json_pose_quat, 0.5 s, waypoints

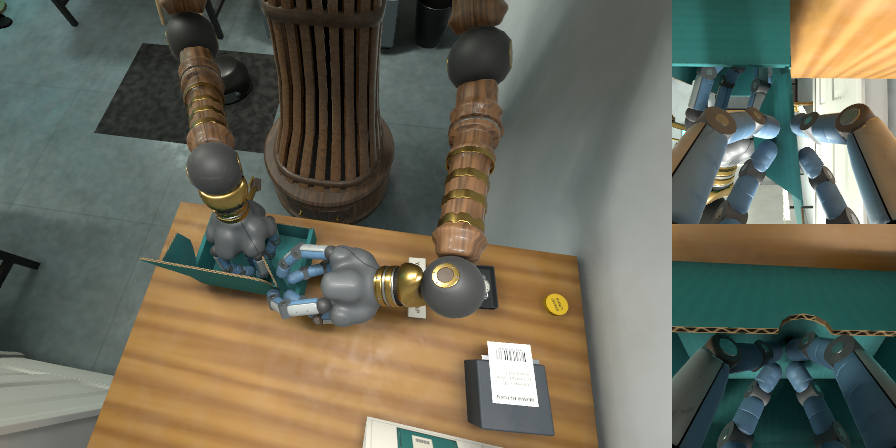R 718 1 824, 27 5 -96, 65 73 22, 14, tips 0 -16 178, 17 -2 179, 0 17 179, -17 0 179. L 772 106 949, 3 -88 -47, 69 36 -63, 24, tips 0 23 177, 19 0 175, 2 -21 176, -34 1 177. Base. Camera 881 234 1531, -38 -10 -92, -17 98 -4
{"right": {"position": [0.718, 0.001, 0.824], "rotation": [0.119, 0.359, 0.923, 0.074], "gripper": 0.014, "thumb": [0.000, -0.016, 0.178], "index": [0.017, -0.002, 0.179], "middle": [0.000, 0.017, 0.179], "ring": [-0.017, 0.000, 0.179]}, "left": {"position": [0.772, 0.106, 0.949], "rotation": [0.204, 0.315, 0.798, -0.472], "gripper": 0.024, "thumb": [0.000, 0.023, 0.177], "index": [0.019, 0.000, 0.175], "middle": [0.002, -0.021, 0.176], "ring": [-0.034, 0.001, 0.177]}, "base": [0.000, 0.000, 0.000]}

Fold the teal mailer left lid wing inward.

{"right": {"position": [0.717, 0.002, 0.809], "rotation": [0.117, 0.359, 0.923, 0.077], "gripper": 0.025, "thumb": [0.000, -0.028, 0.184], "index": [0.020, -0.002, 0.181]}, "left": {"position": [0.766, 0.106, 0.948], "rotation": [0.204, 0.316, 0.796, -0.475], "gripper": 0.047, "thumb": [0.000, 0.036, 0.178], "index": [0.037, 0.000, 0.179], "middle": [0.000, -0.036, 0.178], "ring": [-0.037, 0.000, 0.178]}}
